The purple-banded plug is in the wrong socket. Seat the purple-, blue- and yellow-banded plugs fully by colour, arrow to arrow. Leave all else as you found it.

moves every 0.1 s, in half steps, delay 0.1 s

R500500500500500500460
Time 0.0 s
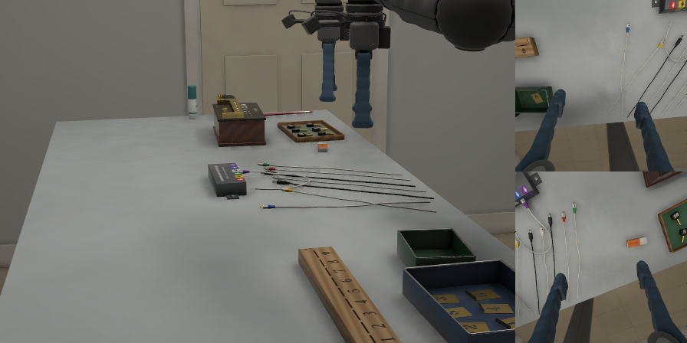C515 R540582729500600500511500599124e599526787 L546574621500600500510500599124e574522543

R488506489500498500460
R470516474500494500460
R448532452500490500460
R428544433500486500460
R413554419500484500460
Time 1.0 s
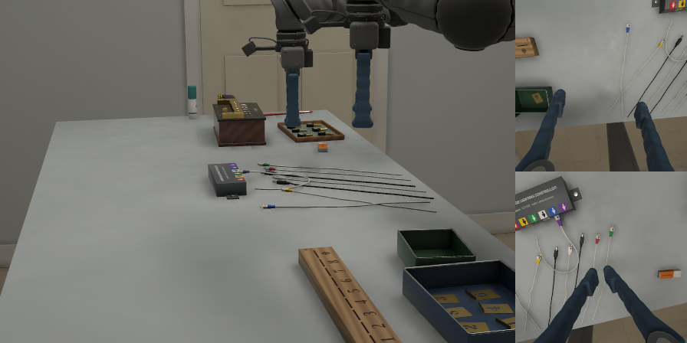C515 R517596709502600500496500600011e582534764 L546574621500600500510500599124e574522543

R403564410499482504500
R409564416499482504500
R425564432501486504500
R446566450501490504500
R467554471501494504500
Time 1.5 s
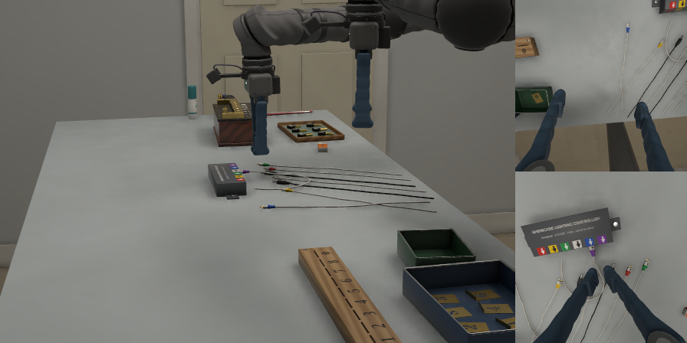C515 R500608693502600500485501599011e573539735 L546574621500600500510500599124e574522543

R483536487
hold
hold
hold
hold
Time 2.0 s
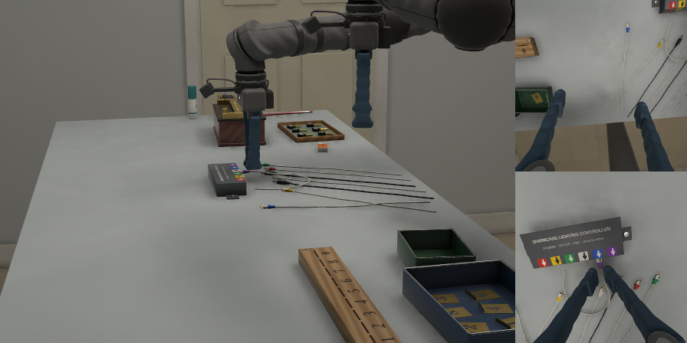C515 R497613691501600500483500599011e572541726 L546574621500600500510500599124e574522543

R500508500
R500516500
R500524500
R500524500
R500520500
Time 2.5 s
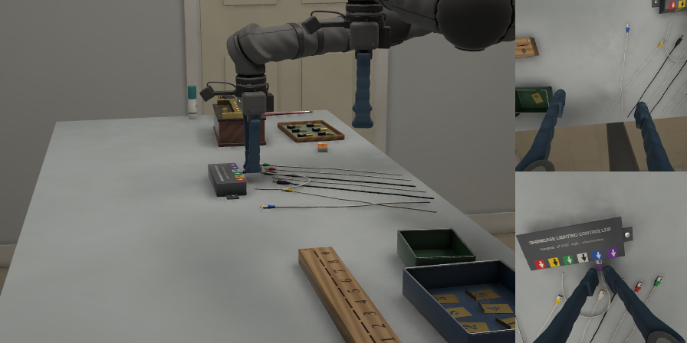C515 R497615691500600500483500599011e572542725 L546574621500600500510500599124e574522543

hold
hold
R500502500501500502489
hold
hold
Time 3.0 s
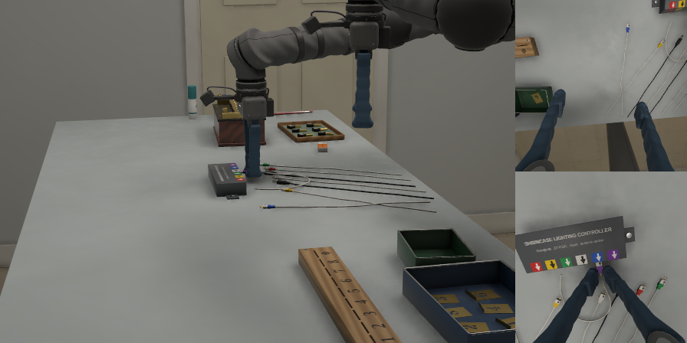C515 R497617691500600500483500599011e572543725 L546574621500600500510500599124e574522543

hold
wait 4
R504498501
R511498501
R516498503
R520498504
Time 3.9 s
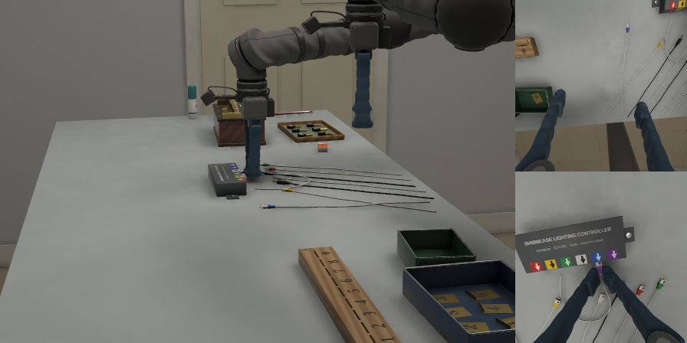C515 R497617691499600500483499599006e572543726 L546574621500600500510500599124e574522543

R518500503
hold
R504500501
hold
hold
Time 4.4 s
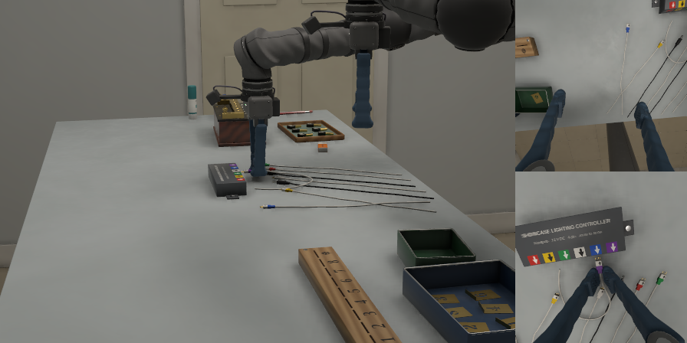C515 R499617691499600500483499599006e573544730 L546574621500600500510500599124e574522543

hold
R498500513499498503500
R498502526
R497502537499496504500
R497504537499496504500
R495502525
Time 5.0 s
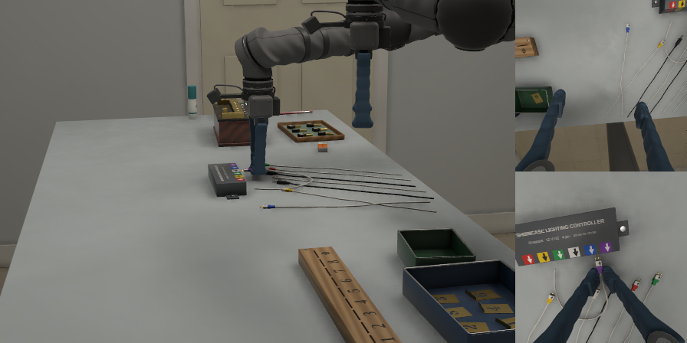C515 R499617694498600500482500598006e574545733 L546574621500600500510500599124e574522543

R494502515
R494500506
hold
hold
hold
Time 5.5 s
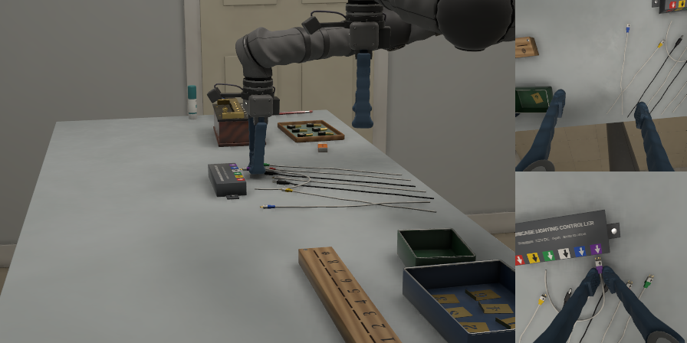C515 R498618697497600500481499598006e574545735 L546574621500600500510500599124e574522543

hold
R497500499501502502500
R493500498
R491500497
R491500497
R491500497
R491500497
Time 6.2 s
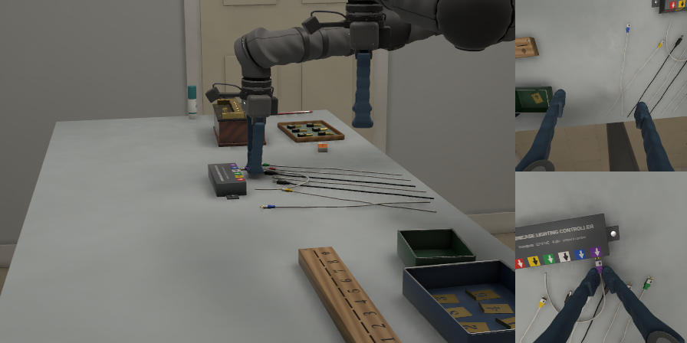C515 R497618697496600500482499598006e574545734 L546574621500600500510500599124e574522543

hold
hold
R494498500
hold
R496498499
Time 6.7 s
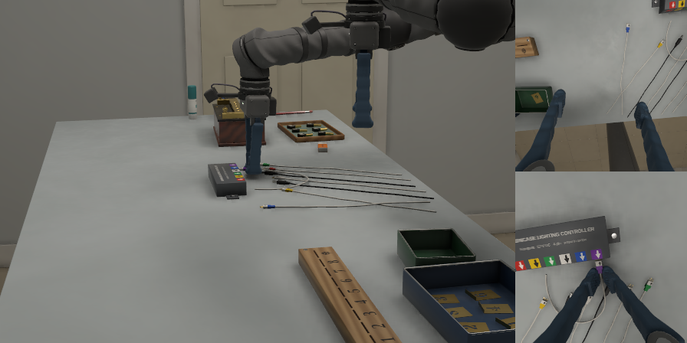C515 R497618697496600500482499598006e574544733 L546574621500600500510500599124e574522543

hold
R496498499
R491498499
R489498497499500498500
R487498498
hold
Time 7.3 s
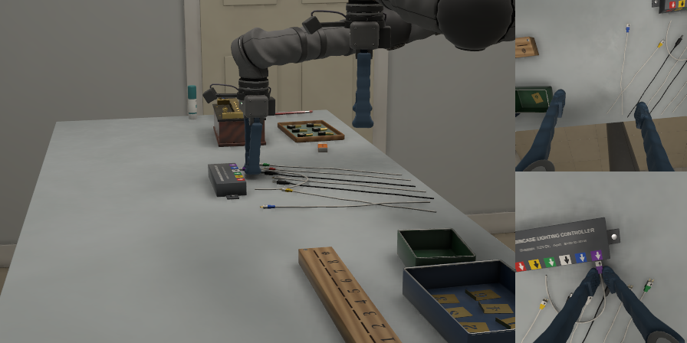C515 R496618697497600500482499598006e574544732 L546574621500600500510500599124e574522543

hold
R493496498
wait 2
R497496499
R500498500
R502498499
hold
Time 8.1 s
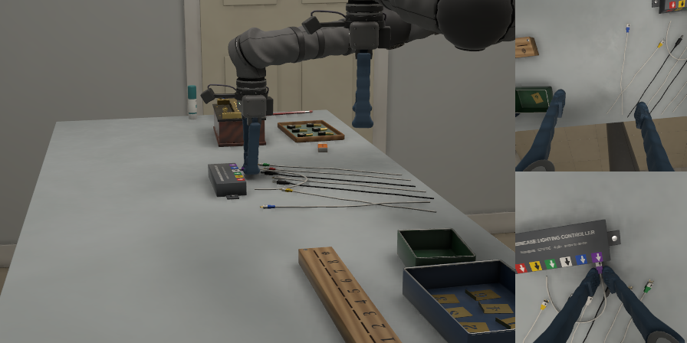C515 R496618697498600500482499598006e573544730 L546574621500600500510500599124e574522543

hold
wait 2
R502498499500500500510
R502498499500500500507
hold
hold
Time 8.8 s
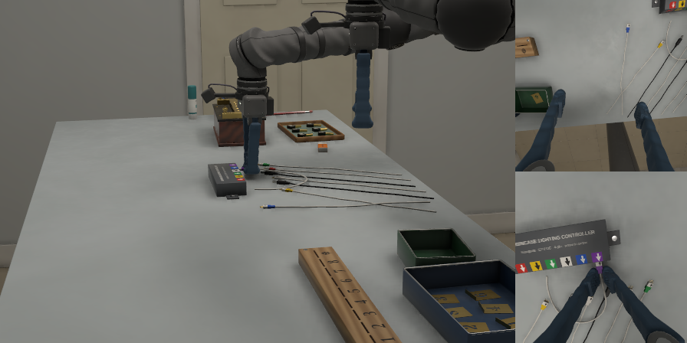C515 R496618697497600500482499598006e573544731 L546574621500600500510500599124e574522543

hold
R501500502
L490508503504500499460
L471520509512500498460
R499488498 L449536517522500497460
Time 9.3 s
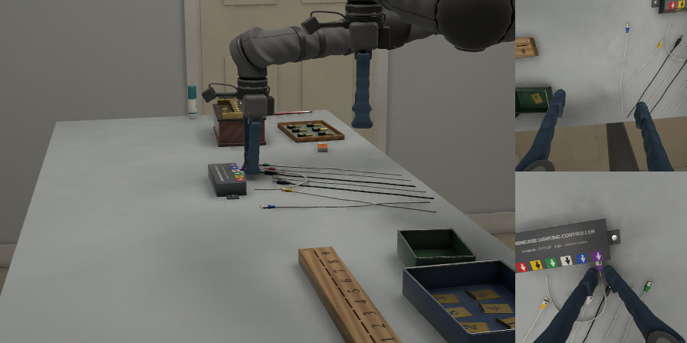C515 R496617697497600500482499598013e573544731 L546575621500600501510499599124e574522543

R500464494 L426552526533500498500
R505450471500502500503 L411564531541502497460
R516454434500504500500 L401570532546502498460
R527472395500506500500 L397572534547502497460
R533488369500508500500 L395574534547500497460e510592530
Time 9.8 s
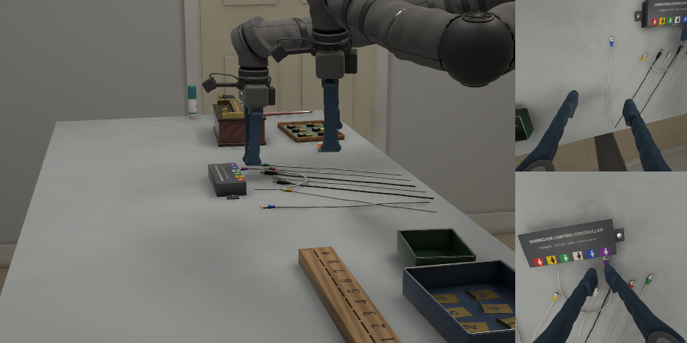C515 R497611692497600500483499599013e573542731 L532585626504597523511477597073e576535544

R534496360500510500500 L394574535547500497460e505590541
R535498356498510501500 L394574535548500499460
R536500353498510501500 L393574533548500499475
R536500353498510501500 L394574535548498499500
R536502353500510500500 L400574535544498498500
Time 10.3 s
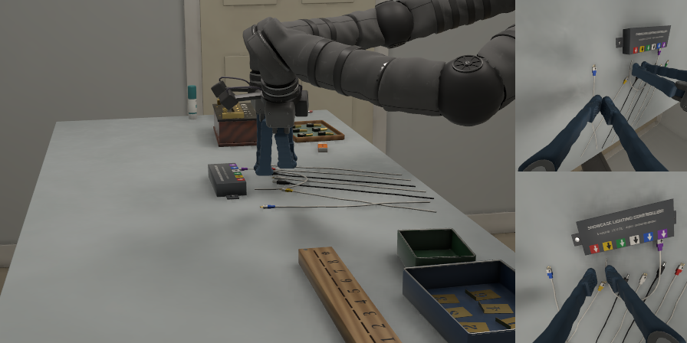C515 R503610665496600500489500599016e572541718 L512598633508586551510448585000e576550552

R536506358500510500500 L411574537540498500500
R532516378500508500500 L435572538532498500500
R523532410 L460568538521498501500
R514536445498504501500 L481554533513498500500
R506528473
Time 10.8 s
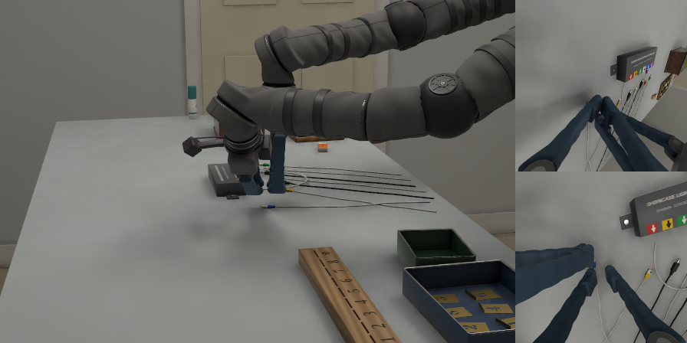C515 R509613642497600500495500600016e574540696 L498612640510572569509430571000e571559569

R503516489
hold
L499502503
hold
hold
L500500500
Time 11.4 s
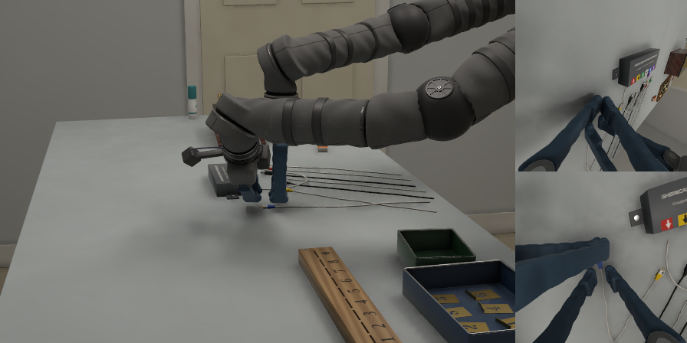C515 R509616639496600499495500600016e576541693 L497615642509571570509429570000e571560573

R500504500 L502504499
R500512500502500499500 L506512500
R500520500 L508518499
R499524498 L506520500
R499520498 L504518499
L502514499
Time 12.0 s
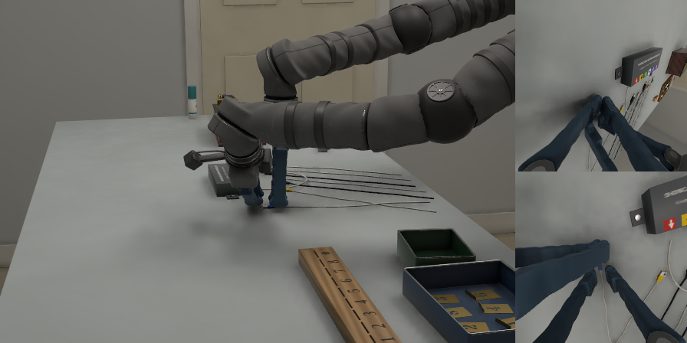C515 R509618639497600500495500600016e576542691 L498617642509571570509429570000e572562572

L500512500
hold
R500502500
hold
hold
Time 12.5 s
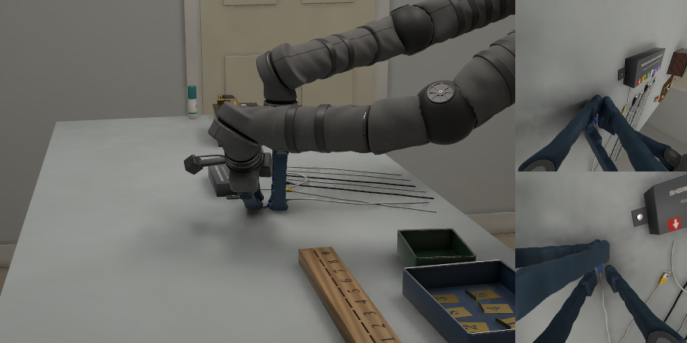C515 R509619639497600500495500600016e577542690 L498618642509571570509429570000e572562573

hold
R500502500500500500484
hold
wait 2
L501502497
L494482487498502501500
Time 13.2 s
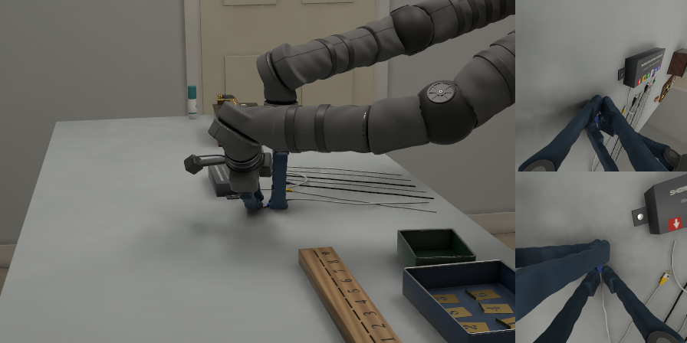C515 R509620639497600500495500600006e577542690 L498618642509571570509429570000e572562573

R498498501 L488460468
R499478504 L485430440492500502500
R499458515501498502500 L489416415484500503500
R500452544499496509500e473502604 L496420411482500502500
R498460578498494513500e472512652 L501434420482500502500
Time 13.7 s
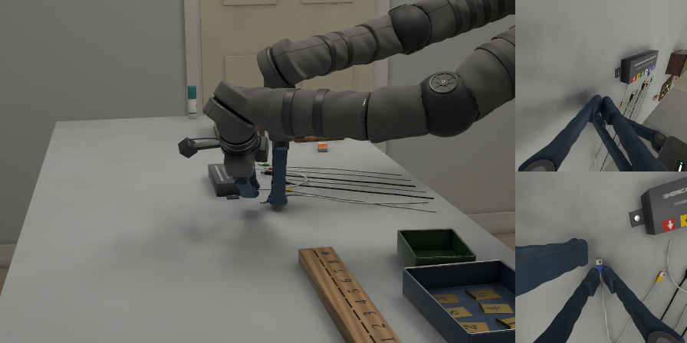C515 R509616640496600500495499600006e576542692 L496609633508574567510433573000e571558568

R499478612497492518500 L503456444487500500500
R498492629496490520500
R492500637497490522500
R483506640497490524500
R474506641497490524500
